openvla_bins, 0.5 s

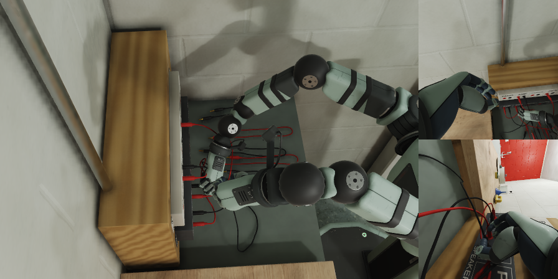R -18 141 1320, -54 58 61, 8 76 -64, 11, tips 14 23 90, 14 57 92, 5 37 62, -8 34 55. L 38 78 850, -7 -13 99, 90 -44 1, 9, tips 13 -29 105, 18 -50 105, 3 -50 105, -10 -51 102. Base. Camera 1363, -1 -50 -87

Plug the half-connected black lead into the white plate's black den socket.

208 120 138 150 168 135 6 128 131 129 130 121 127 128 128 128 128 128 128 128 128 128 128 128 128 28 128 128 128 128 128 128 128 128 128 128 128 128 128 128 128
